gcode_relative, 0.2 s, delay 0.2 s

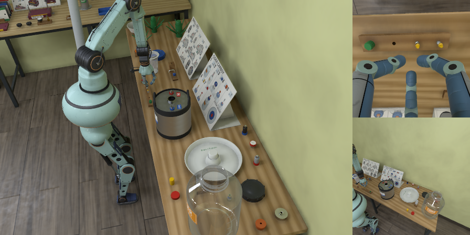R 292 218 103, 1 -1 -100, 53 85 0, 21, tips 0 -19 146, 16 9 146, -16 9 146. Base. Camera 166 -1625 1460, 12 73 -67, 98 -21 -6

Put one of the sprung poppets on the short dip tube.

G91 G1 X-0.6 Y3.3 Z-10.3 A0.1 B-0.2 C0.4 S21.1
